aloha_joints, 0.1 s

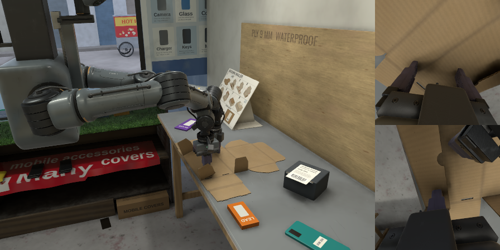R joints 99 11 -120 78 -64 14 65, 551 -79 31, 1 1 -100, 100 5 1, 0. L joints 85 -12 -113 22 -77 18 82, 629 44 15, 0 0 -100, -70 -71 0, 86. Torso joints 391. Base. Camera 206 -1049 637, 25 89 -37, 96 -28 -3
[1.479, -0.205, -1.969, 0.384, -1.339, 0.315, 1.437, 0.91, 1.721, 0.196, -2.091, 1.355, -1.111, 0.241, 1.126, 0.00, 0.391, 0.000, 0.000, 0.000]

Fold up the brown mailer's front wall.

[1.464, -0.190, -1.951, 0.406, -1.323, 0.285, 1.440, 0.92, 1.759, 0.217, -2.088, 1.425, -1.125, 0.250, 1.164, 0.00, 0.389, 0.000, 0.000, 0.000]
